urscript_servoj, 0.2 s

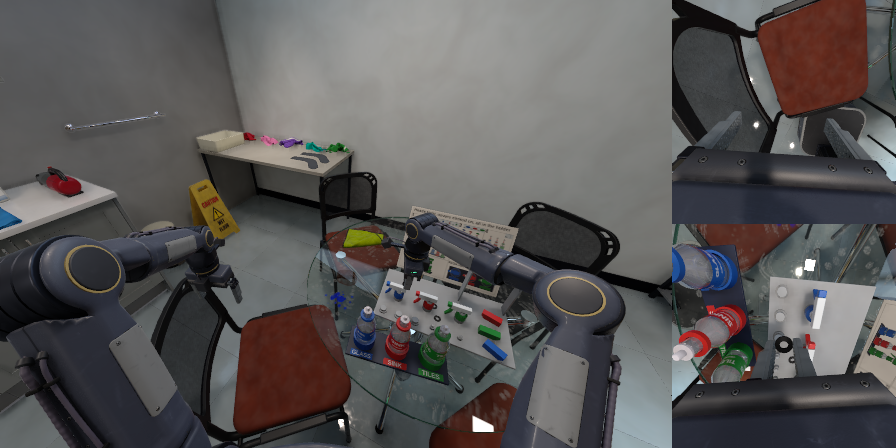R joints 14 53 45 70 -54 82 -48, 578 -154 182, 0 0 -100, 99 -12 0, 23. L joints 18 22 -6 90 -18 61 -16, 445 421 182, 0 0 -100, 0 -100 0, 110. Torso joints 478. Base. Camera 61 12 759, 81 11 -57, 13 -99 0
servoj([0.2371, 0.9170, 0.7784, 1.2263, -0.9369, 1.4241, -0.8364]) # right
rq_move(202) # right
servoj([0.3207, 0.3877, -0.1081, 1.5709, -0.3185, 1.0618, -0.2787]) # left
rq_move(0) # left
set_torso([0.478])
set_base([0.000, 0.000, 0.0000])

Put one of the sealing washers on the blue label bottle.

servoj([0.2158, 0.8439, 0.8257, 1.3461, -0.9022, 1.4391, -0.7260]) # right
rq_move(216) # right
set_base([0.000, 0.000, 0.0001])
